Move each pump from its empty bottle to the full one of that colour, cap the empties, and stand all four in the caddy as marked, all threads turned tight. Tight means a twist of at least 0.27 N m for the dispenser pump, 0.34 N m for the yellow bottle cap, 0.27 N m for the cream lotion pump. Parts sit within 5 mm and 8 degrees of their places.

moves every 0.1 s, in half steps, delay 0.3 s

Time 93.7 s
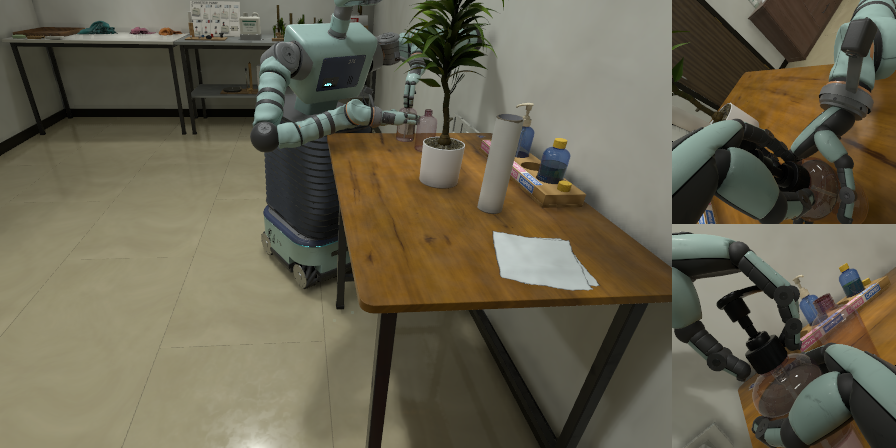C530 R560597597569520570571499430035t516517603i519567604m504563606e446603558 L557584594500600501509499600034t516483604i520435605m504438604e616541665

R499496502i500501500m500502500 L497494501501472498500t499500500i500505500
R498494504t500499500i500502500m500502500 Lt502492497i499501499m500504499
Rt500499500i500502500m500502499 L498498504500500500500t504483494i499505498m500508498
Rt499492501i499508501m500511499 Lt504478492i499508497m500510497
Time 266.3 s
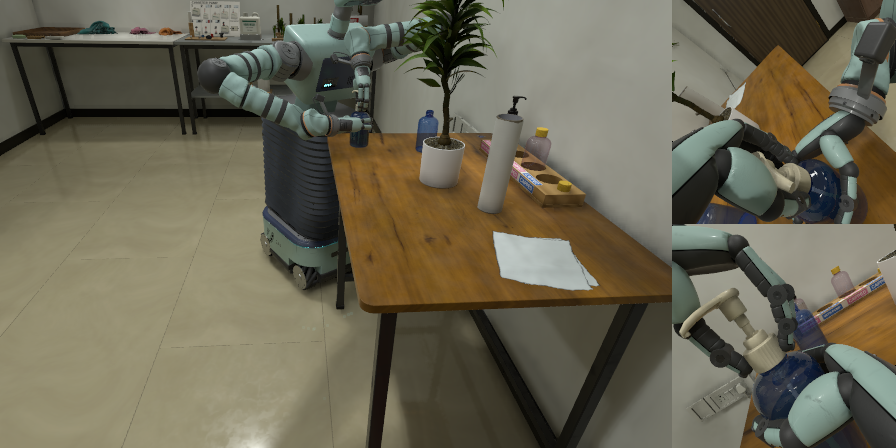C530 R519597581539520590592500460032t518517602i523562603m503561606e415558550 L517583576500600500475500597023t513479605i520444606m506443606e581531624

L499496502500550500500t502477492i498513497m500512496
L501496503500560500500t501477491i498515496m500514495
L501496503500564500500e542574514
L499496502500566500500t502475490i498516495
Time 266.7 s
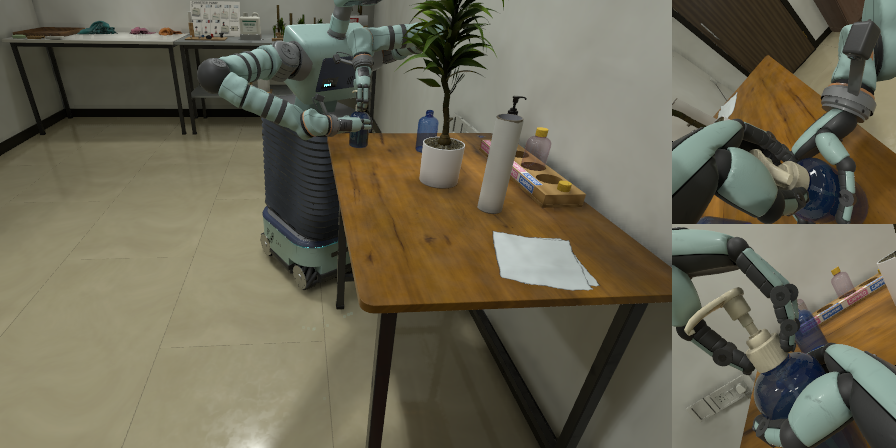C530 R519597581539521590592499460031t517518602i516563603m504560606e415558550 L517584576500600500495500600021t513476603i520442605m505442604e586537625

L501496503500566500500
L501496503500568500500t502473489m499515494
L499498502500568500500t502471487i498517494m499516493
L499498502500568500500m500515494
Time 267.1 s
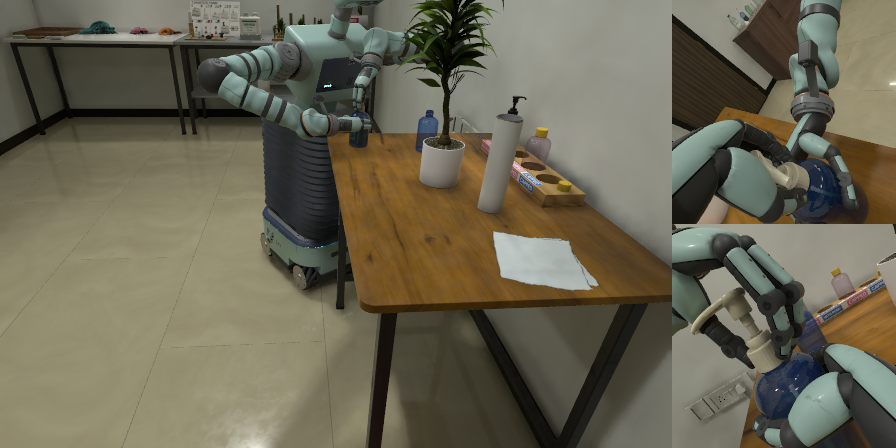C530 R519597581539521589592499460031t517517602i516563603m504560606e415558550 L517584576501600500544500590021t513476604i519443605m505443605e594551628

L499498502500568500500t500469485i499519493m501515493
L500498504500570500500
L500498504500566500500t496469485e476530485
L498498504500540500500
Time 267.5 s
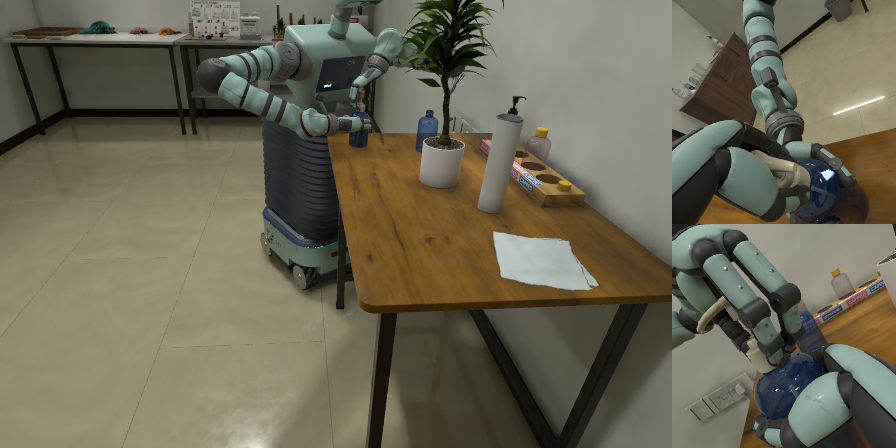C530 R519597581540521589591499459031t517517602i516563603m504560606e414558550 L517584576500600500583500556019t518476604i519443605m504445604e594560629

L498498504500514500500t491470486
hold
Lt489470486i498517494m501513494
L499498506503508499500
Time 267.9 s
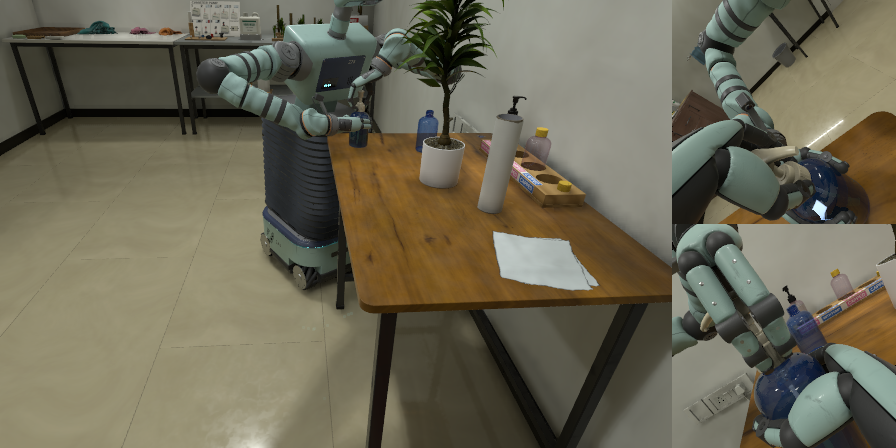C530 R519597581540521589591498459031t517517602i516563603m504560606e414558550 L517584576499600499596501529018t522475603i520444605m504445604e591564627

L498498505503532499500t488469485
L498498504501550498500
L500498504501538498500t487469485
Lt488470485i497513495m500515493
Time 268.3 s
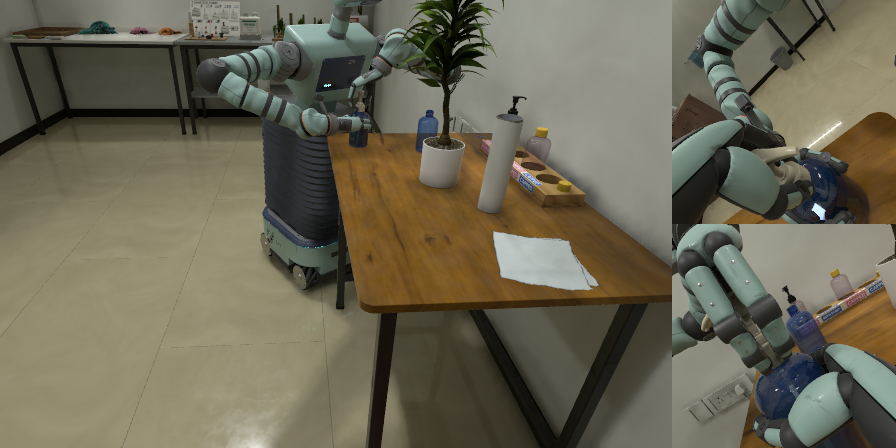C530 R519597581541521589591498459031t517517602i516563603m504560605e414558550 L517584576499600500598501520018t521475603i521444605m504445604e590564626

hold
Lt487471485m501516493
L500498500498506499500
L501500498498520499500
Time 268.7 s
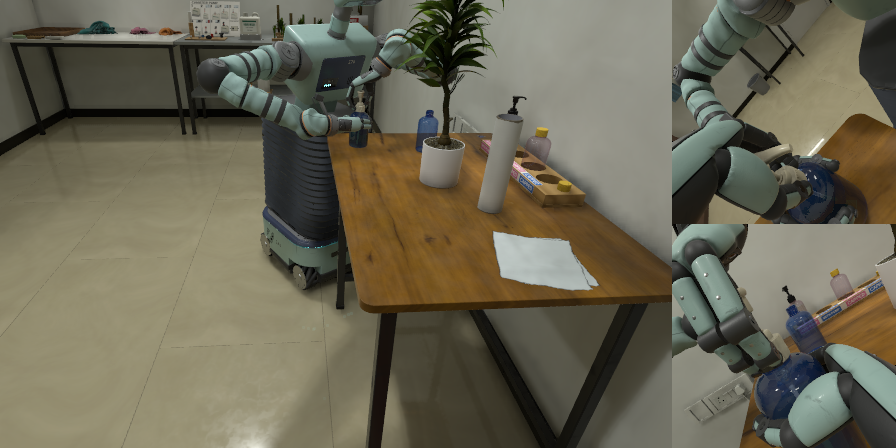C530 R519597581540521589591499459031t517518602i516563602m504560606e414558550 L517584577499600500600501504016t519474603i519447604m504444605e587564624

L503500499501536498500
L503500497501544498500t489472486i499509497m498515493
L502500496499542497500
L500500496499526497500t502471485i499510497m497519492
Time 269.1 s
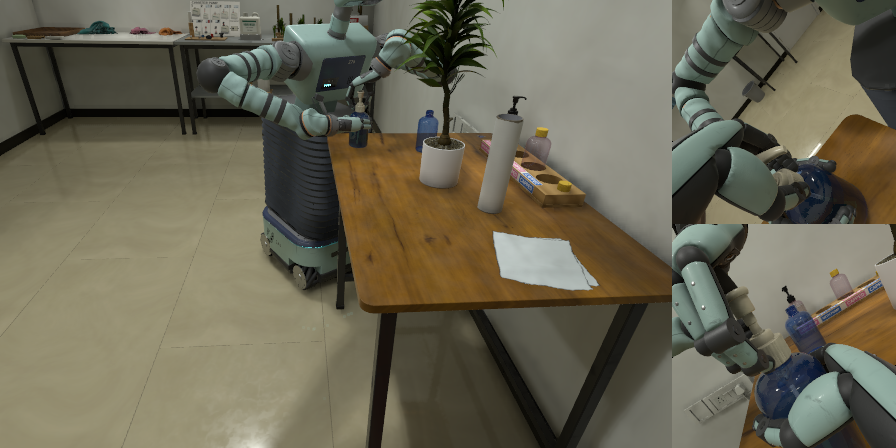C530 R519597581540521589591499459031t518518602i515563602m505560605e415558550 L517584577499600500599501490013t517473603i519450603m507444605e585564623

hold
hold
Lt497478488i498509496m501519492
L504500495501494498500t496484492
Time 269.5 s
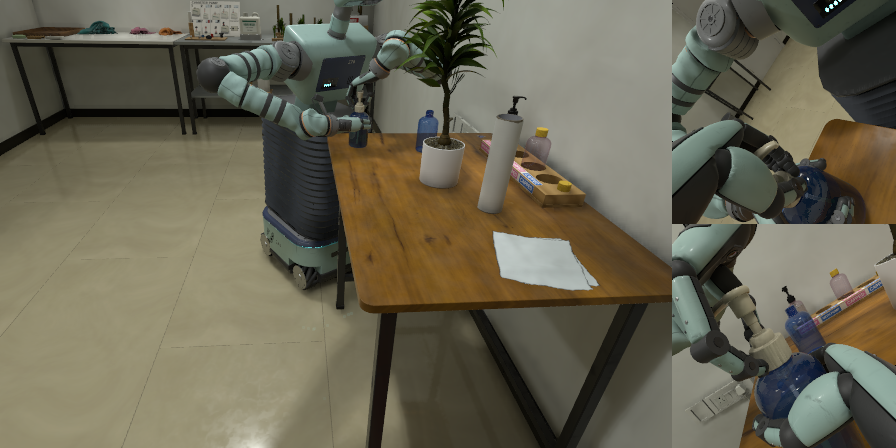C530 R519597580540520590592499460031t518518602i515563602m505560605e415558550 L517584577499600500595501470000t520463600i519456602m504446604e582563621

L504500495501470498500t495487493i499510496m499515494
L506500496499448497500t496490495i500510496m496512495
L508500497499460497500t494499500i500504499m497507497
Lt491516505i500492501m499495500
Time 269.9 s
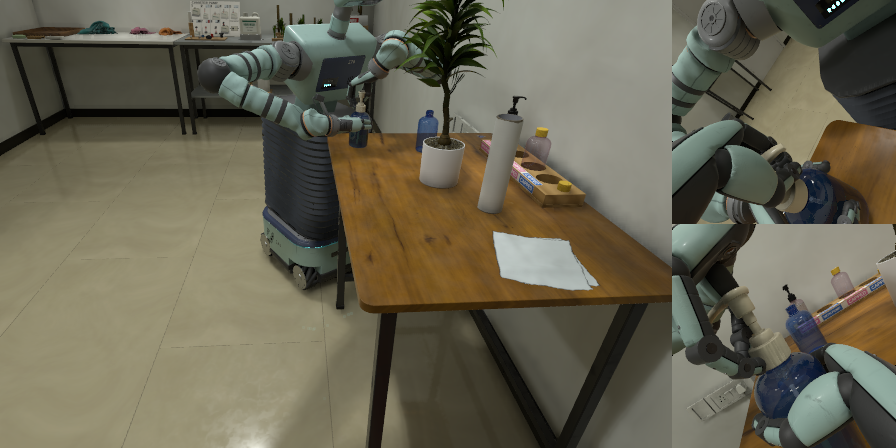C530 R519597581539521590592499461031t518518602i515563602m505560605e415558550 L516584577499600500598501479000t522456598i518453604m508450604e583563621

Lt491528506i500483501m500487500
Lt490532506i501484501m500486500
Lt488537505
Lt485539503m500496500
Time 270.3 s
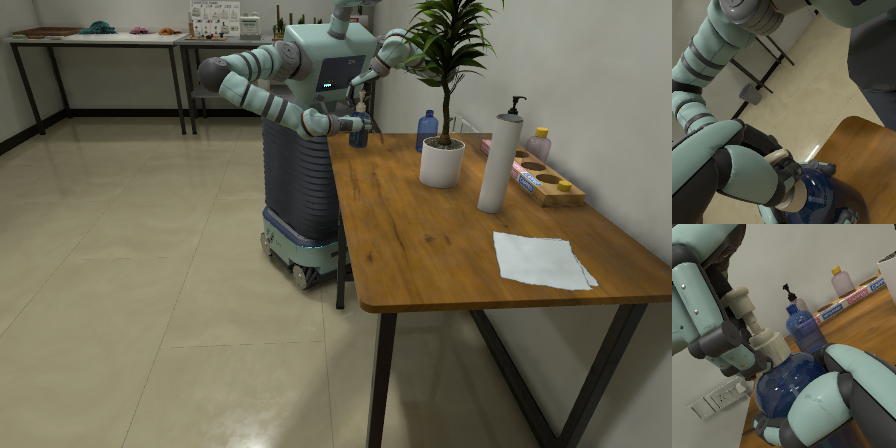C530 R519597581539521590592500461030t519518602i515563602m505560605e415558550 L516583577499600500600501495002t522459599i519445605m505444605e586563623

Lt484542502
Lt482544500
Lt491517498
L501498503500500500500t503491501
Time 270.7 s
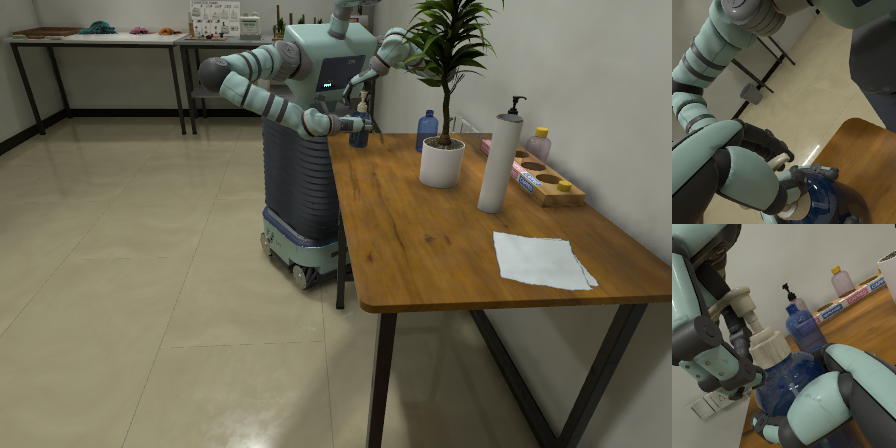C530 R519597581538521590592500461030t518518602i515563602m504560605e415558550 L517584577500600500600500496041t515488604i520434606m505434605e586563623

Lt506483503
Lt506485502
hold
Lt502496500
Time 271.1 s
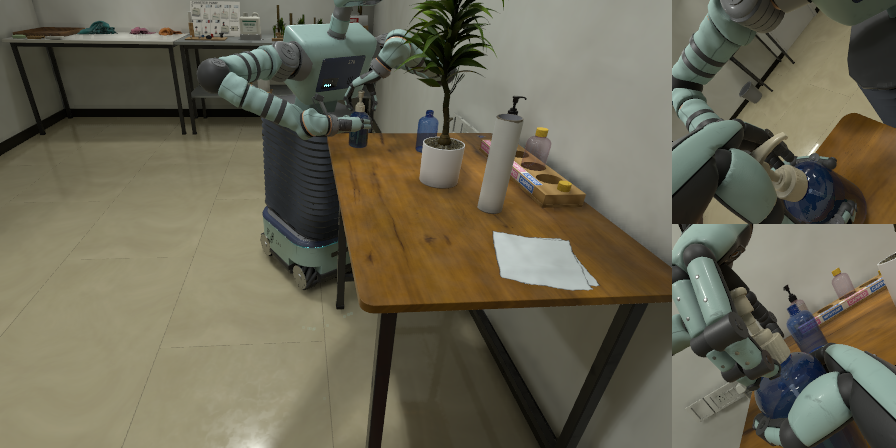C530 R519597581539521590592499460030t518518602i515563602m504560605e415558550 L517584576500600500600500496049t509495604i520434606m505434605e586563623

hold
L500498500500494500500
L499496502500466500500
L501494503500438500500
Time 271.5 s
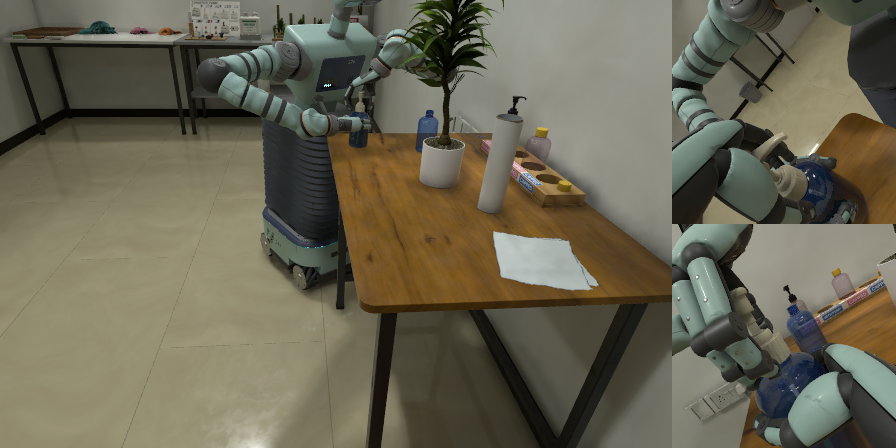C530 R519597581539521589592498460030t518518602i515563602m504560605e415558550 L517584576500600500600500496041t513488604i520434606m505434605e586563623

L503494503500426500500
L501494503495426498500e527480519
L496496505477446483500
L495500506463466466500
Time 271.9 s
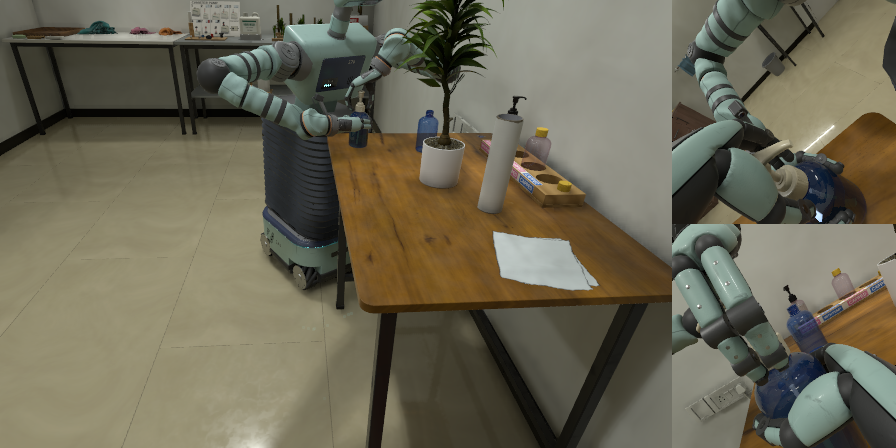C530 R519597581539521589592499460030t518518602i515563602m504560605e415558550 L517584576501600500593499536040t513487604i520434606m505434605e592561627

L492500508457474459500
L492502508454474455500e464450477
L492502508454474455500
L493502506454474455500t500503500i500497500m500497500
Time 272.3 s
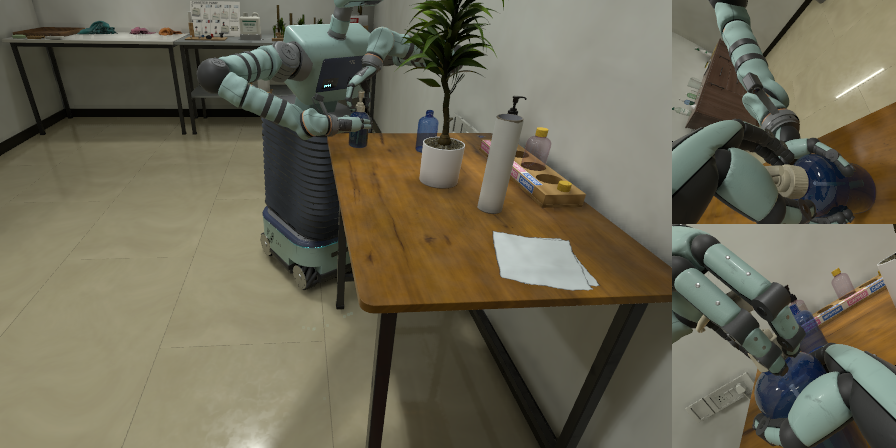C530 R519597581539521589592498460030t518518602i515563602m504560605e415558550 L517584577524595479576495564040t513487604i520434606m505434605e592551627

L494506504457474454500t500504500i500496500m500496500
L494504504460476458500
L497500503473486473500
hold
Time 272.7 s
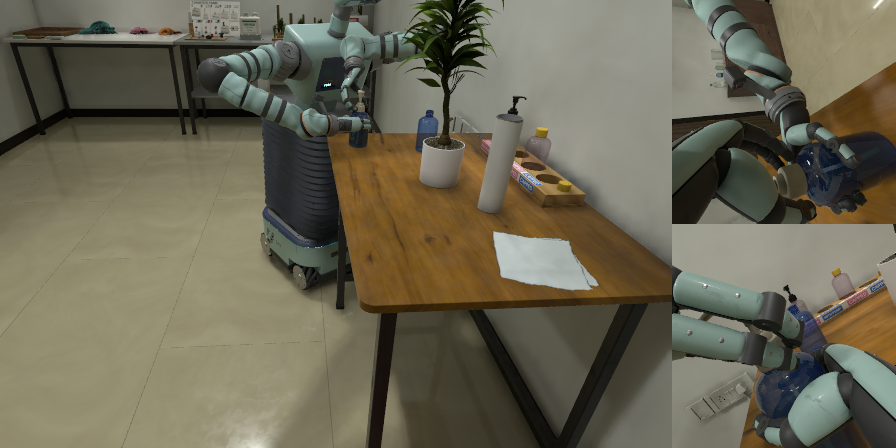C530 R519597581539521590592498460030t518518602i515563602m504560605e415558550 L516584577559569458560497580045t513489604i520432606m505432605e577538620

hold
hold
L499500502t500496500i500502500m500503500
Lt500494500i500505500m500505500
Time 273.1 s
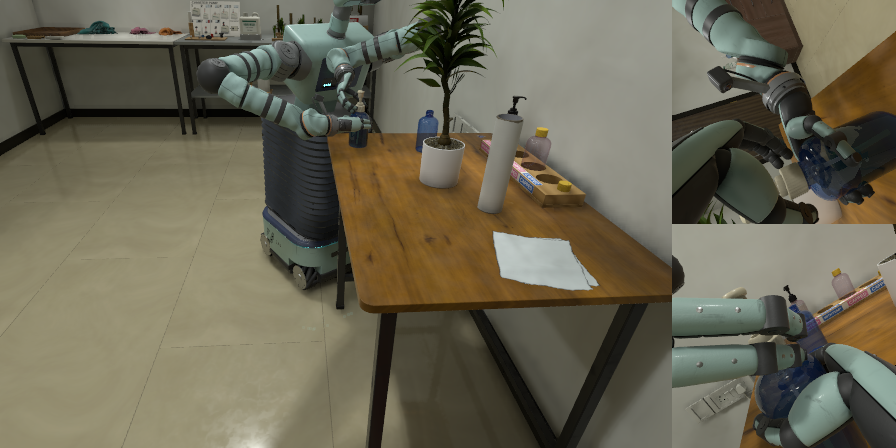C530 R519597581539521590592499460030t517518602i515563602m504560605e415558550 L516584577569556454555500584048t513491604i520431606m505430605e569534617

hold
L501500503t500495500i500505500m500505500
Lt500496500i500506500m500505500
Lt500496500i500506500m500505500
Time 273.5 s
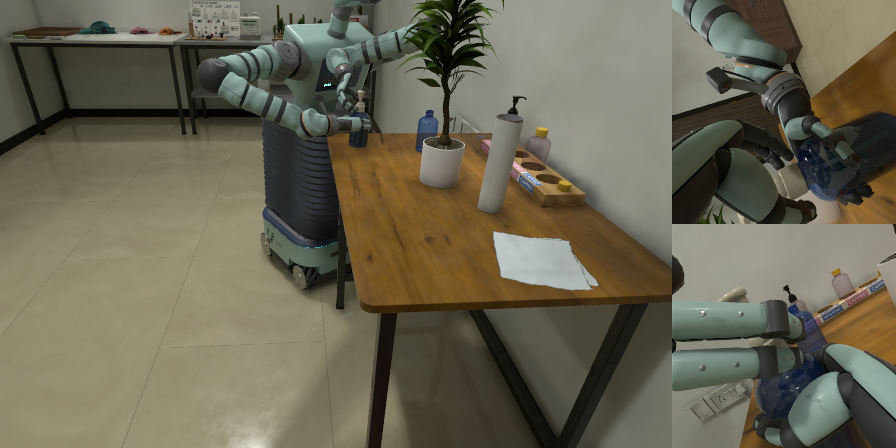C530 R519597581539521589592499460030t517518602i515563602m504560605e415558550 L516584577569556454555500584039t513486604i520434606m505434605e568534617

Lt500496500i500506500m500505500
Lt500496500i500506500m500505500
Lt500496500i500502500m500499500
Lt500496500
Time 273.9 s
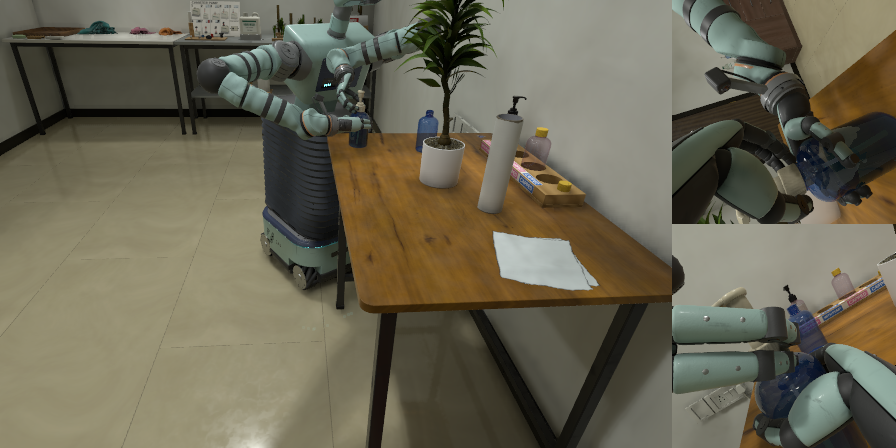C530 R519597581539521589592499460030t517518602i515563602m504560605e415558550 L516584577569556454555500584029t513482605i520440606m505440605e568534617

Lt499500500i500504499m500501500
Lt501482494i498514496m500512496
Lt504464482i497524491m499521491
L502498501500504500500t507454470i496530487m499526487
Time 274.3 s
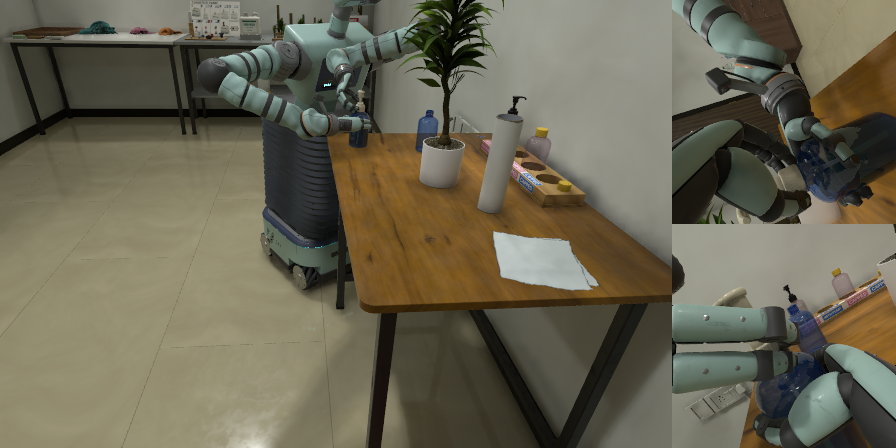C530 R519597581539521589592499460030t517518602i515563602m504560605e415558550 L516584577569556454555500584027t513479605i520440606m505439606e568534617

L505498504500526500500
L508498506500550500500m499526487
L510500507500562500500m501526486
L511500505500564500500i496528487
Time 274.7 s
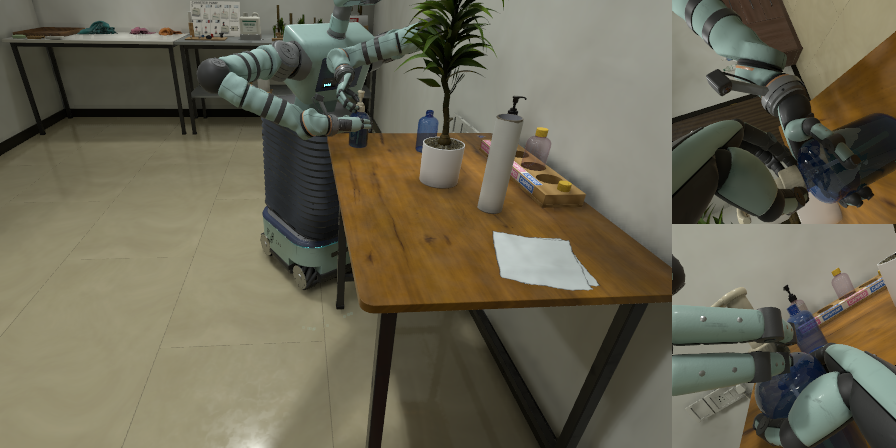C530 R519597581539521590592499460030t517518602i515563602m504560605e415558550 L516584577565556449562500579019t514475604i520444605m503442605e572536618

L510502502500566500500t503459472m498527484
L512502499500560500500
L511500496497538501500t504460472i496522489m498524486
L509498491497514501500t503464475i497515492m498519489
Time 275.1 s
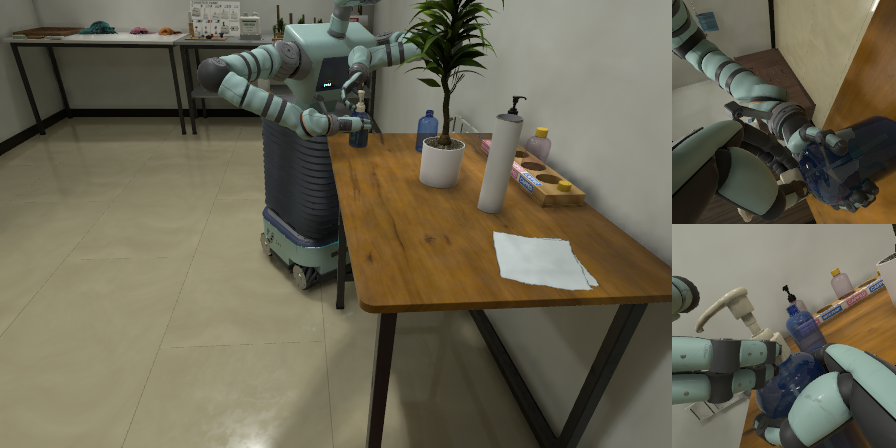C530 R519597581540521589592499460030t517518602i515563602m504560605e415558550 L516584578535556425591500542013t516472603i520449605m506444606e593543629

hold
Lt505463474i498517491m499520489
hold
L503494493t505464475m501520489
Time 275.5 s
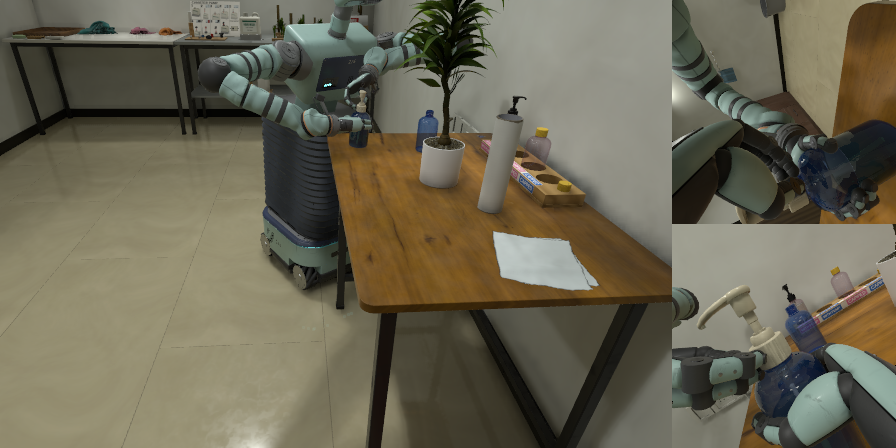C530 R519597580539521590592500461030t519519602i515563602m505560605e415558550 L516585579521557420597500525006t514469602i517454603m503447604e599543635

L502494495t503465477i498516492m498519490
L502492495t501474486i499508496m498512494
Lt498498499i501491501m499497499e502496501
Lt497520502i502480502m499486501
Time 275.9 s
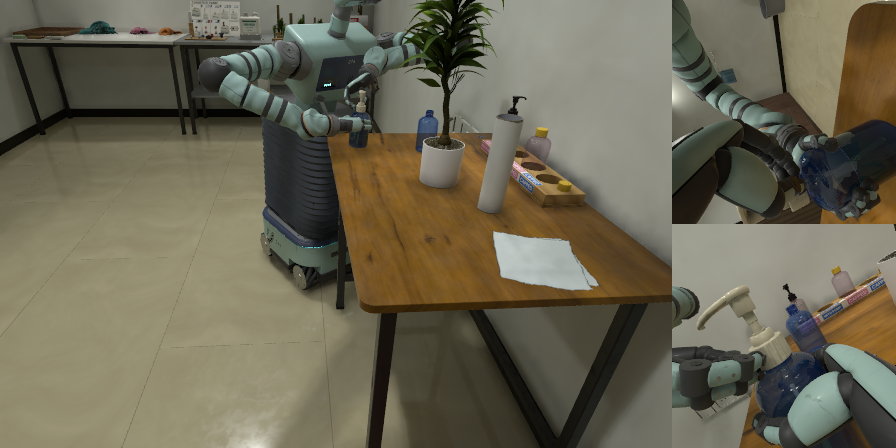C530 R519597580538520590592500461030t519518602i515563602m505560605e415558550 L516584579521557420597500525006t516469602i519453603m506447604e599543635

Ri502470492m499481492 L502494495t496524502i501477502m500484501
Lt494527502i500486501m500487502
Lt492527501i500495500m500495501
Lt491528500
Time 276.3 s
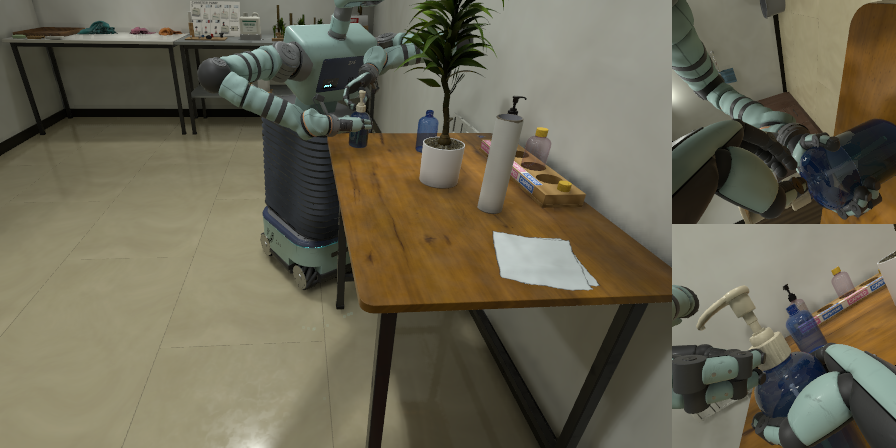C530 R519597581539521590592499461030t519519602i515564602m504560605e415558550 L516584579521556420597500525024t518473602i520436605m506436605e599542635

Lt490529499m500501500
Lt489530499
L510496493502498501500t488530498
L511494490517488510500t488531498
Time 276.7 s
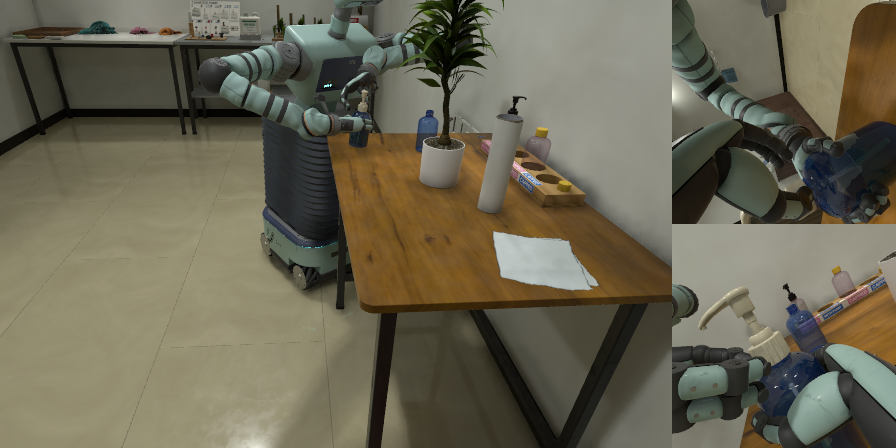C530 R520597581538521590592500461030t520519602i514564603m502560605e416558549 L515584579521556420597500525036t517480602i520432605m506431605e599542634

L511492485535478520500t487532497
L512492483542474523500t487534496
L512494483544474524500t487534495
L514496482543474526500t487532495
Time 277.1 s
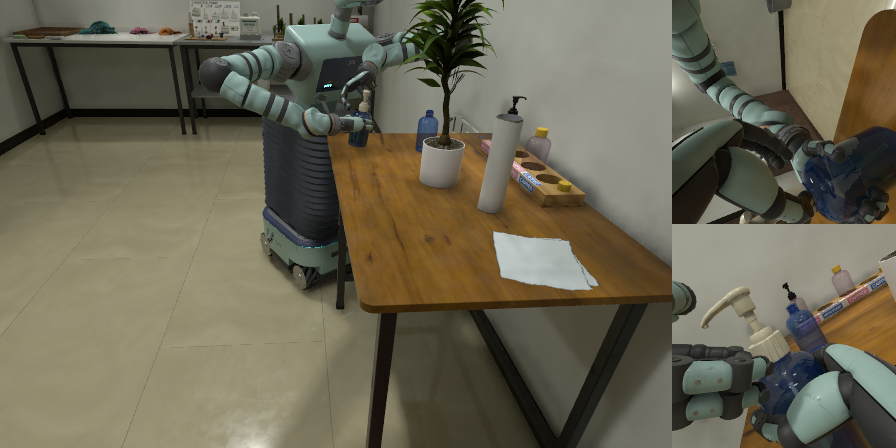C530 R520597581538521590592501461030t521519602i514565602m502560605e416558549 L515583578522569431594504534038t516482604i520432605m506431605e597539634

L511496485545474527500t492517496
L505492489545474527500t505487502
L504492491543474526500t508481504
L505494494543474526500t507484503
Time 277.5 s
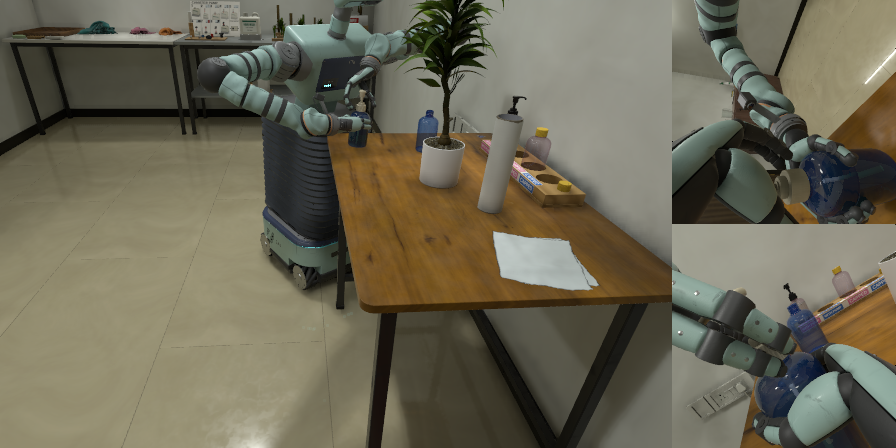C530 R519597581539521590592499460030t518518602i515564603m502559605e415558550 L517583576517591463584506554067t504511601i520431605m506431605e595532634

L505496494540478524500
L502498495524486515500
hold
L501496503
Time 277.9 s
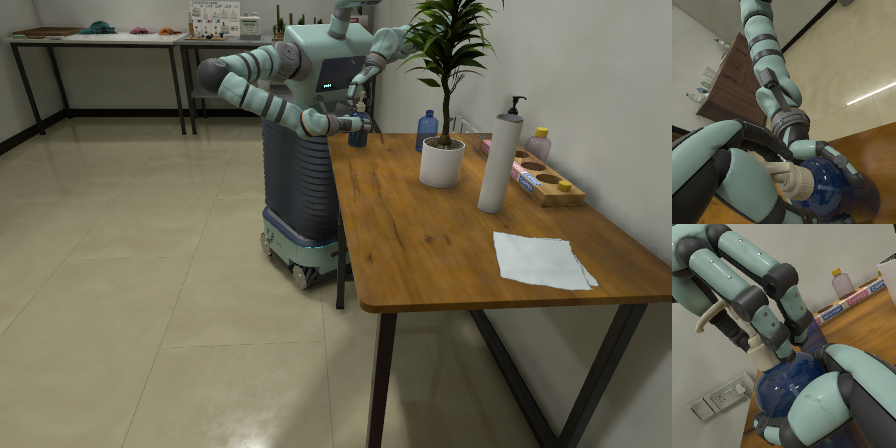C530 R519597581539521590592499460030t518518602i515564603m502559605e415558550 L517583575502600496571501570048t512492605i520431605m506431605e594531633

hold
Lt501499500i500503500m500503500
L503502503t500493500i500508500m500509500
L504504506t500490500i500512500m500512500
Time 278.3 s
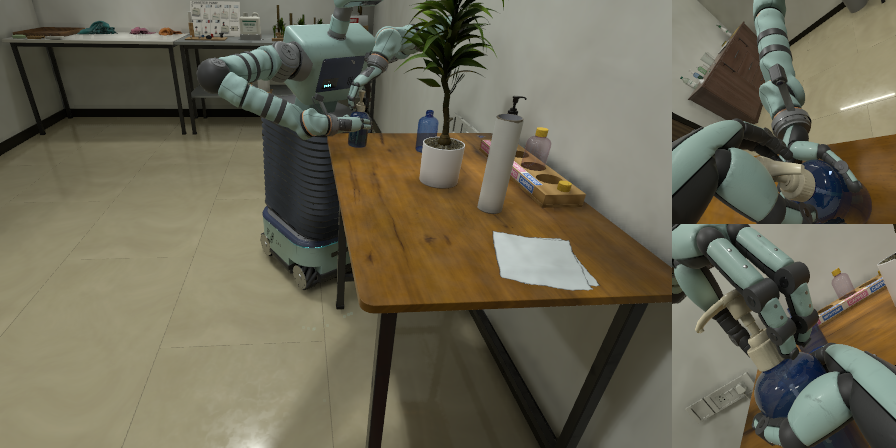C530 R519597581539521589592499460030t518518602i515564603m502559605e415558550 L517583575500600500569500572046t512490605i520431605m506431605e594531633

Lt500489500i500512500m500512500
Lt500489500i500511500m500506500
Lt500496500i500501500m500501500
Lt501491497i499504498m500505497
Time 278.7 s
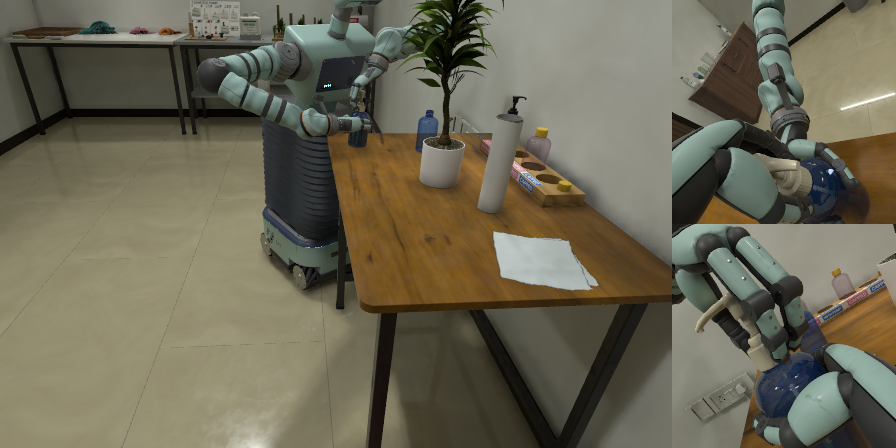C530 R519597581539521589592499460030t518518602i515564603m502559605e415558550 L518583576500600500569500572027t512482605i520442605m506443606e594531634

Lt502478491i498511495m499512494
L501498503500504500500t504467484i497518493m499518491
L501498503500524500500t504468485
L499498502502544501500t504467485i497519494m499519492
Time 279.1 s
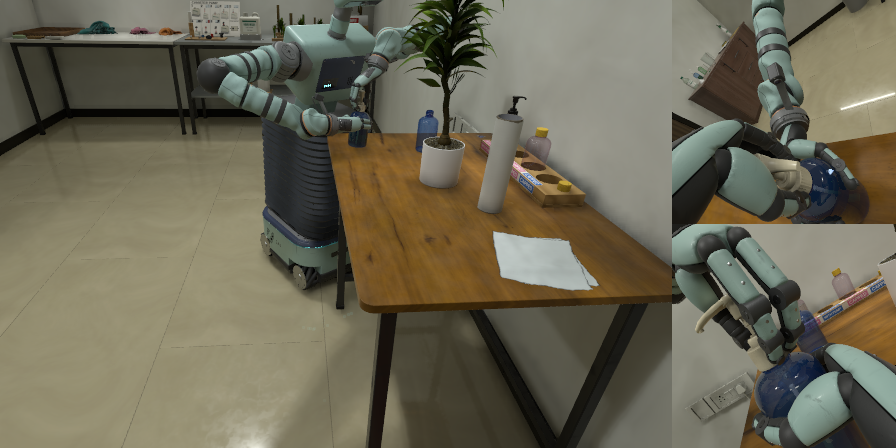C530 R519597581539521589592499460030t518518602i515564603m502559605e415558550 L518583576500600500569500572022t513478604i520444605m505444605e594532634

L499498502502552501500t502468485i498519493
L501498503499550502500i498520493m500517492
L501498503499532502500
L500498504500512500500t495468485
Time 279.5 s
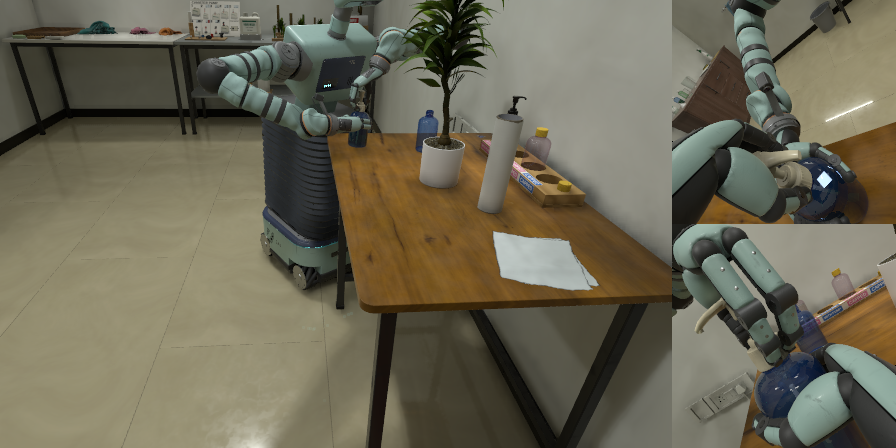C530 R519597581540521589591498460030t518518602i515563603m502559605e414558550 L518583576500600500589500546019t519477604i520444605m503447605e595539632

hold
Lt492468485
L498498504503506499500
L498498504503522499500
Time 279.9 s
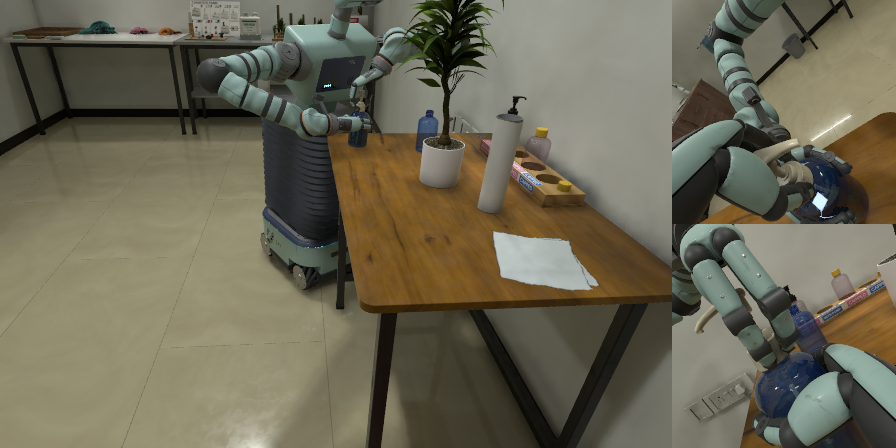C530 R519597582540521589591498459030t518518602i515563603m502559605e414558550 L518583576500600499593501538019t521477604i520444605m503448605e595542631

L500498504500540500500t493468485m502515493
L500498504500550500500e478522479
L498498504503550499500t491468485i497521492m501513493
L498498505503532499500
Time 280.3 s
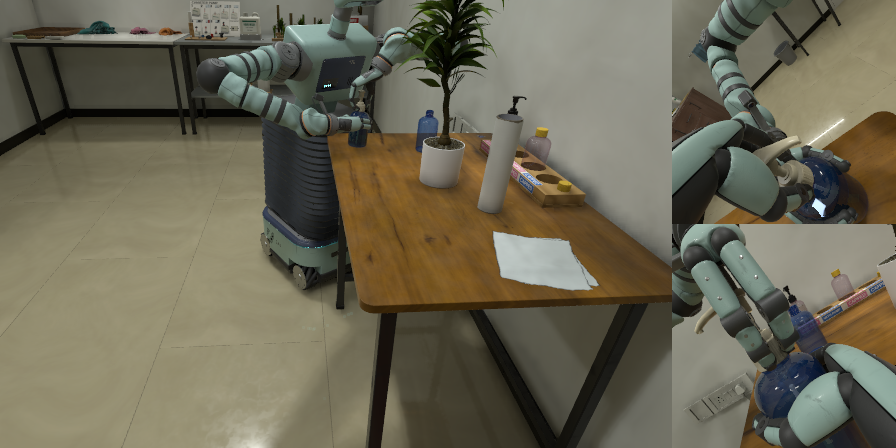C530 R519597582540521589591498459030t518518602i515563603m502559605e414559550 L518583575500600499597501523019t519477604i520443605m503448604e593545629

Lt486467484m500510495
hold
Lt485467484i499522492m502511494
Rt501543480i502471492m502483493 L499498506500496500500t484469485i499519493m502510494
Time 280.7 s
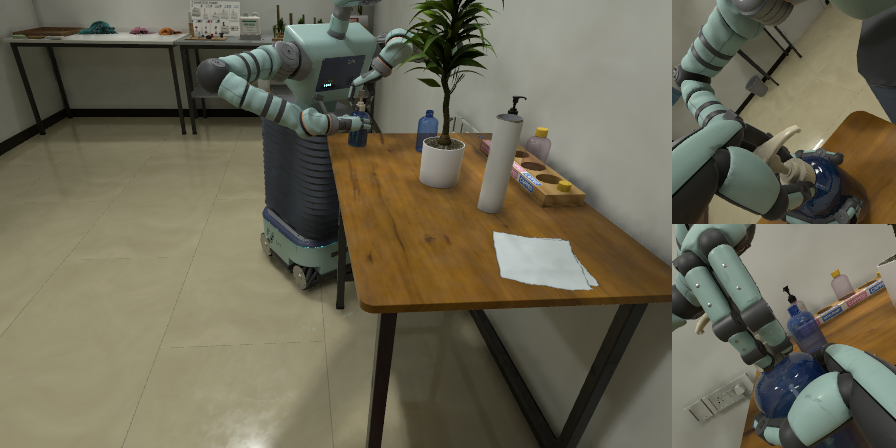C530 R519597582540522589591498459030t518518602i515563603m502559605e414558550 L518583575499600500600501501018t522477604i519443605m503450604e590547626

Rt500538485i502476495m502486494 L499498506501464498500t484472487i499517494m502508495
Rt499532490i501480497m501488495 L501498507503436499500t491479492i499512496m500506497
Rt498530492i499482498m500489496 L504498506502452501500t510497500i500504499m499502499
Rt497527493i499483498m500490496 L502498505500480500500t519514505i500497501m499498501
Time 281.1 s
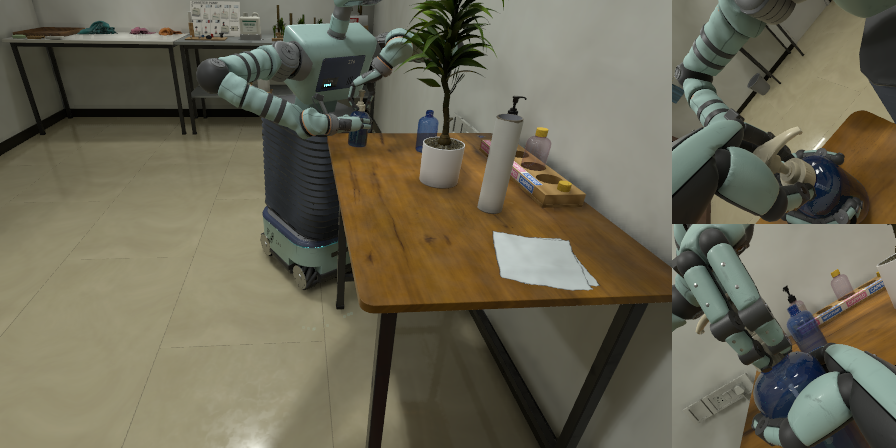C530 R519597582540521589591499459031t518518602i518563603m504559605e414558550 L517583575500600499599500514014t506473602i520444605m505450604e592546628

Rt497527494i499484498 L500498504500490500500t515514505i499496501m499496502
Rt497526494i499486498m500491497 L500500504500484500500t513512503i499496500m500495501
Rt497525495 L500500504501456498500t509511502i500496500m500496501
Rt498519497i499490499m500493498 L502500505503430499500t504503503i500504500m502501501
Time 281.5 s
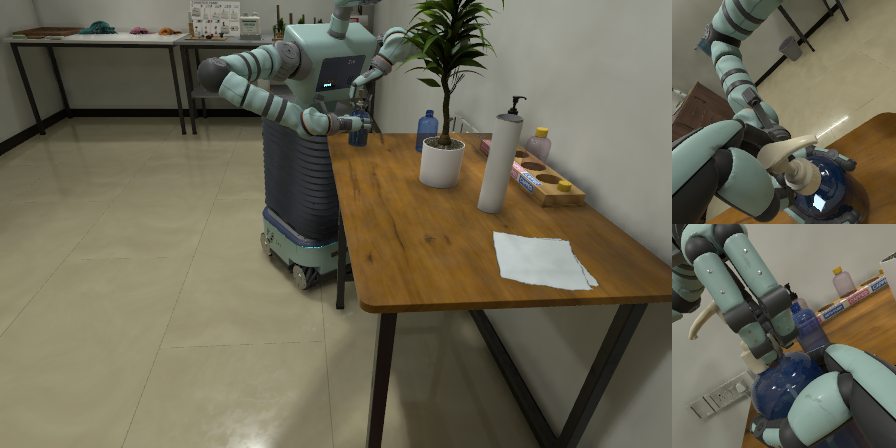C530 R519597583539522590592499460034t518515603i518564604m504560606e415558550 L518583575500600499593501537011t508470602i521443605m504450604e594542631

R500500491t499507499i500497500m500498499 L499500506500420500500t504503502
R502496496t500500499i500501500m500501500 L498496505497424501500t502500501i500506500
R502494501t500499500i500501500 L498494504499452502500t503494499i499502499m500501499
R502492501i500502500m500502499 L498496504499482502500t505485496i499505498m499505497
